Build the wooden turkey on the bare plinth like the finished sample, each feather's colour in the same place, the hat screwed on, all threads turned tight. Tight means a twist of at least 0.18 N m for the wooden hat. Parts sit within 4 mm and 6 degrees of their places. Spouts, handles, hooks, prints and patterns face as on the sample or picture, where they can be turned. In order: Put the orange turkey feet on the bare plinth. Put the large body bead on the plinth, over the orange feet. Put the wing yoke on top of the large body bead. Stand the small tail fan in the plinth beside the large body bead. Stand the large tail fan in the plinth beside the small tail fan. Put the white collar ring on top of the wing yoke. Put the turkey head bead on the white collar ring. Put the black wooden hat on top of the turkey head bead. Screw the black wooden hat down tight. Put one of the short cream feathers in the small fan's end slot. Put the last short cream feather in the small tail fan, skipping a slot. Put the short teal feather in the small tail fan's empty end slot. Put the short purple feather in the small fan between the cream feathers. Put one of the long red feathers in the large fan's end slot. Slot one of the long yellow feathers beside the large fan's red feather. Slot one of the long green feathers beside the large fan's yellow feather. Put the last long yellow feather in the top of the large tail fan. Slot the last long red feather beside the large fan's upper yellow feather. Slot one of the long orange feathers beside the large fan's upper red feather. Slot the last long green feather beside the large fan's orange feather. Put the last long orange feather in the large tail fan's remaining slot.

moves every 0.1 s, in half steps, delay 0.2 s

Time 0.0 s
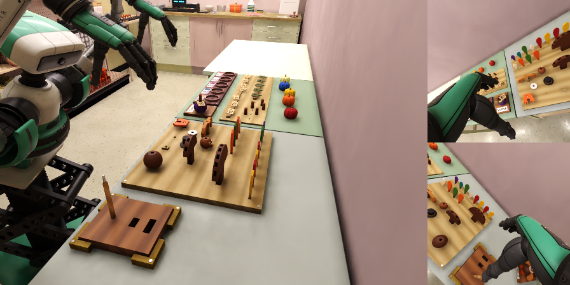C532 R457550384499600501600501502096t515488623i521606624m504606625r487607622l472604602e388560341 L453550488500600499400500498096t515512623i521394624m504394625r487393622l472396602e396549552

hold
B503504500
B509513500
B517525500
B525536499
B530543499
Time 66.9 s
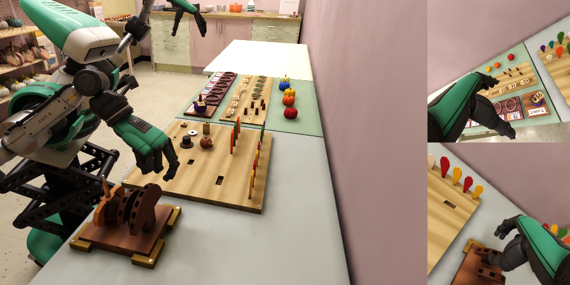C532 R473596370501600498596498471043t515518624i524576626m507576625r490540566l478539559e380591355 L477550534500600499400500498096t515512623i521394624m504394625r487393622l472396602e413554588

R511526607502508500500
R511526607502510500500e561480513
R511526607500510500500e567474519 Le498496500
R509526609502510500500e574472526
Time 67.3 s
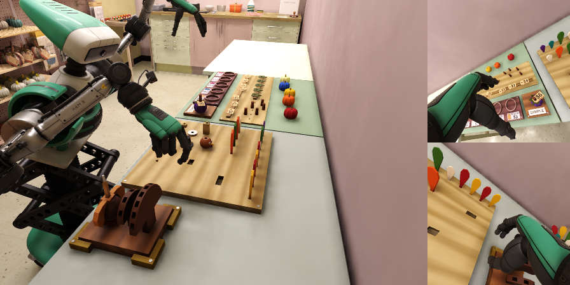C532 R476601393501600498594499465048t515515624i524579626m507578625r490540566l478539559e390588357 L477550534500600499400500498096t515512623i521394624m504394625r487393622l472396602e413554588

R509526607502512500500e583476535
R511526607502514500500e589474543
R511526607502514502500
R511524607502514500500
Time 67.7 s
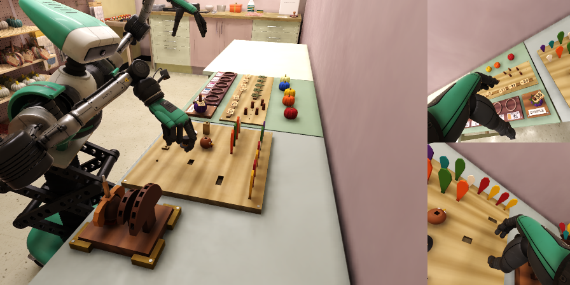C532 R479606416500600499590499457048t515515624i524579626m507578625r490540566l478539559e406583362 L477550534500600499400500498096t515512623i521394624m504394625r487393622l472396602e412554588

R511526609502516500500e586476573
R509526609502518500500e577458584
R509524607502518500500e563442591 Le500500500
R509528607502518502500e552436602
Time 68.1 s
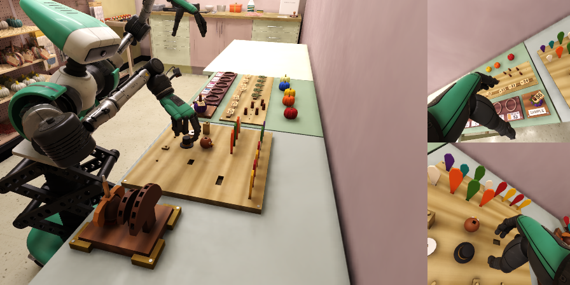C532 R481612439499600500585500448048t515515624i524579626m507578625r490540566l478539559e425578376 L477550534500600499400500498096t515512623i521394624m504394625r487393622l472396602e412554588

R510524597502516500500e540444602
R508524581502514500500e531468585
R506526551502510500500
R504518522
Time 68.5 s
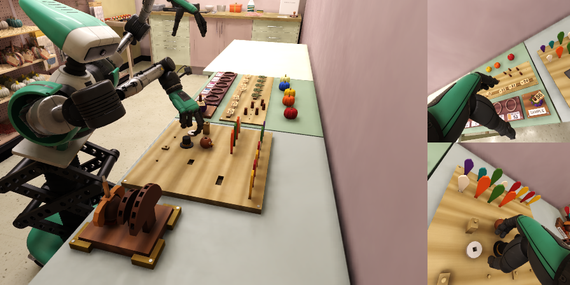C532 R483618462498600500577501437048t515515624i524579626m507578625r490540566l478539559e437565397 L477550534500600499400500498096t515512623i521394624m504394625r487393622l472396602e412554588

R500514506
hold
R498500500500500500500
hold
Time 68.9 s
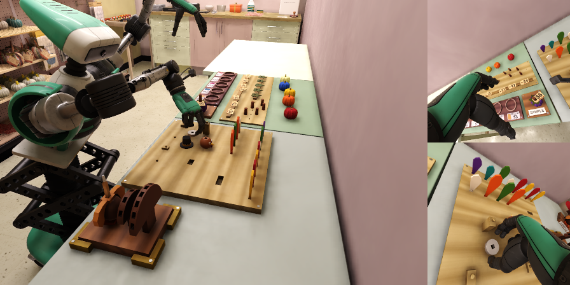C532 R484622469498600501574502433048t515515624i524579626m507578625r490540566l478539559e440565404 L477550534500600499400500498096t515512623i521394624m504394625r487393622l472396602e412554588

hold
hold
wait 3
R500508500
R500516500500500498500t500503500i500496500m500497500
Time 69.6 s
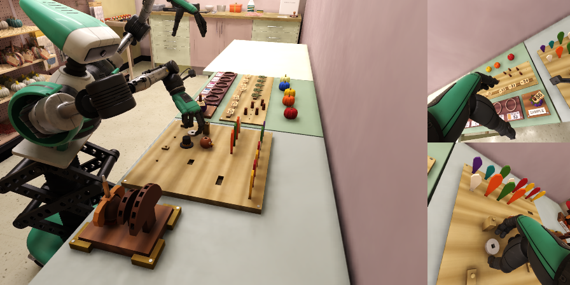C532 R484623469498600501574502433048t515515624i524579626m507578625r490540566l478539559e440565404 L477550534500600499400500498096t515512623i521394624m504394625r487393622l472396602e412554588

R500516500t500509500i500491500m500492500
R498510500t500512500i500487500m500488500
R498506500t500501500i500498500m500499500
Rt501505499i500497499m500498499r500500499l500500499
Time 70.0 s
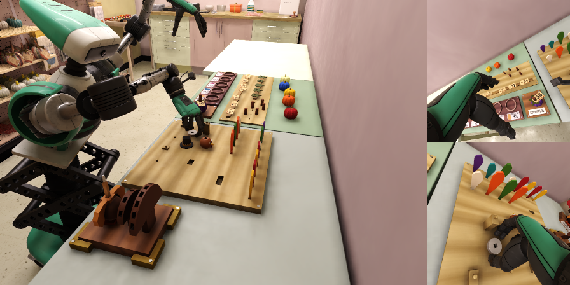C532 R484625469499600501574501433037t515521624i524573626m507573625r490540566l478539559e441566404 L477550534500600499400500498096t515512623i521394624m504394625r487393622l472396602e412554588

Rt501510497i499496498m499497498r500500497l500500497
Rt501514497i499493498m499494498l501500497
Rt501511498r500500497
Ri499493499r500500497l501501498
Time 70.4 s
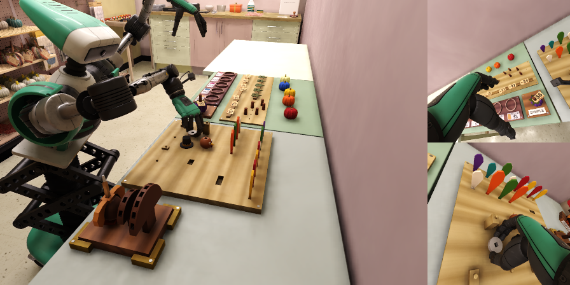C532 R484626469499600501574501433031t515525624i524570625m506571625r490540564l478540557e441567404 L477550534500600499400500498096t515512623i521394624m504394625r487393622l472396602e412554588

R500494500l500501498
R498482498t500510498r500500497l500500498
R497462490500496500500r500500497l500500498
R492446479500492500500
R483436459500482500500r500501497l500501498e462476447
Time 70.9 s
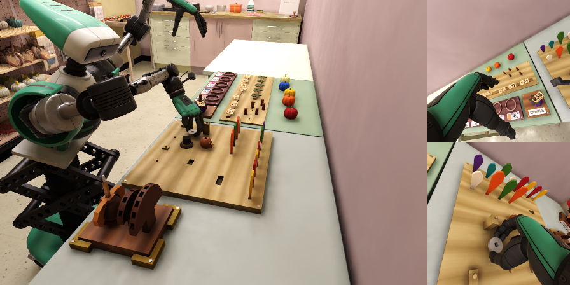C532 R484624469499600501574501433030t515525624i524570625m506570624r490540561l479540555e440566404 L477550534500600499400500498096t515512623i521394624m504394625r487393622l472396602e412554588

R475432438500474500500
R470434421500470500500
R469442415500468500500r499501499l500501499
R469456409500466500500
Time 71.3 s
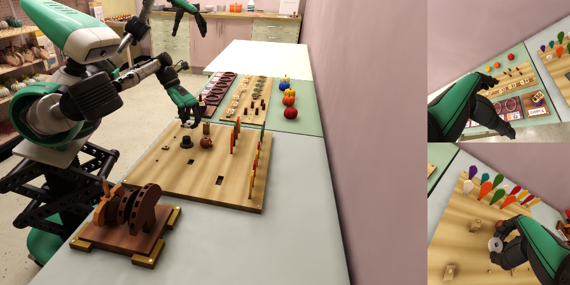C532 R481612460499600501582501443030t514525624i523570625m506570624r491541557l479541552e433562393 L477550535500600499400500498096t515512623i521394624m504394625r487393622l472396602e413554588

R470468403500466500500e409536406
R468474399498468500500r500502499
R468474399498468502500
R468476397500468502500
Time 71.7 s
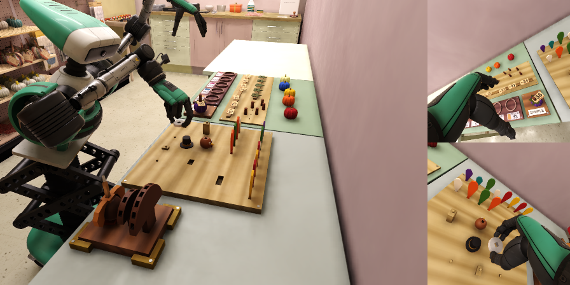C532 R474602441500600501594501465030t514525624i523570625m506570624r490542556l478542551e416568372 L477550534500600499400500498096t515512623i521394624m504394625r487393622l472396602e412554588

R470476397500468500500
R468476399500468500500
R468474399498466502500
R468474399498466500500
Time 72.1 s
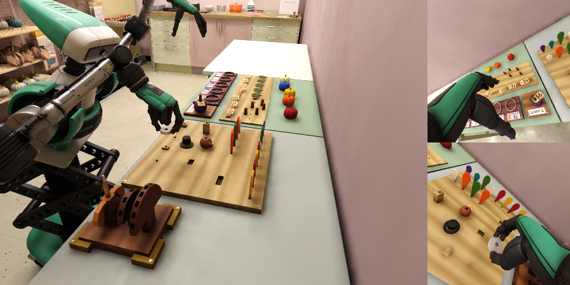C532 R468596419500600501599500487030t514525624i523570625m506570624r490543556l478542551e395581359 L477550534500600499400500498096t515512623i521394624m504394625r487393622l472396602e412554589

R468476399500468500500
R468476397500468500500
R468476399498466502500
R464480401498466502500
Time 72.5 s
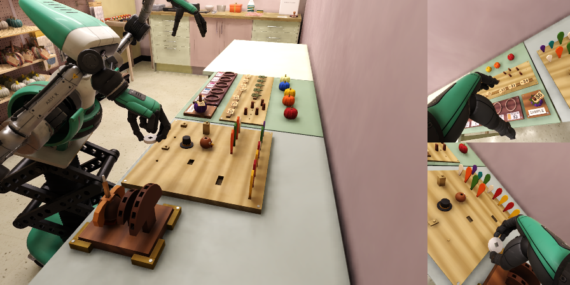C532 R461591397500600501599500511030t514525624i523570625m506570624r490543556l478542551e380591355 L477550534500600499400500498096t515512623i521394624m504394625r487393622l472396602e412554589

R460484404498468500500
R451490410500468500500
R446498417500470500500
R457508440498478500500
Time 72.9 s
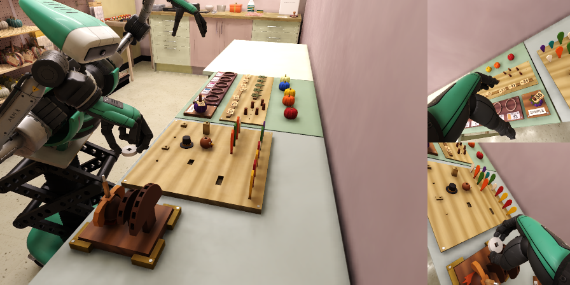C532 R454587376500600501594500535030t514525624i523570625m506570624r490543556l478542551e373596355 L477550534500600499400500498096t515512623i521394624m504394625r487393622l472396602e412554589

R473514464498486500500
R487514485
R496514496500498502500
R500510500
